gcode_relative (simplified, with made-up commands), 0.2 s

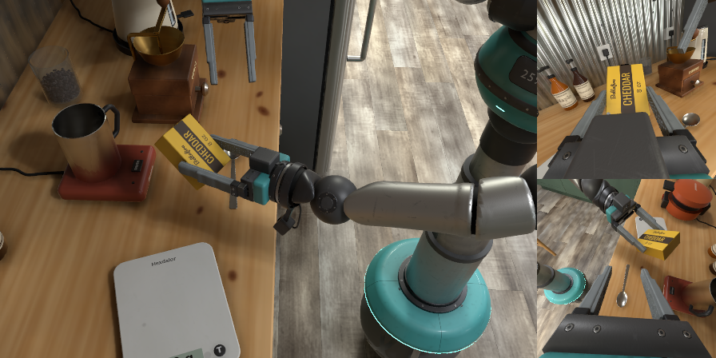R 390 -360 220, 42 57 -71, 83 -55 5, 53. L 516 -292 172, 31 -94 -11, -95 -30 -13, 70. Camera 792 160 732, -44 -47 -77, -73 68 0

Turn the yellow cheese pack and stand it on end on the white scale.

T1 G91 G1 X12.6 Y-1.9 Z1.3 A5.3 B2.9 C-5.0 S53.0
T2 G91 G1 X-2.0 Y0.1 Z11.9 A-4.4 B-4.5 C-2.7 S65.1
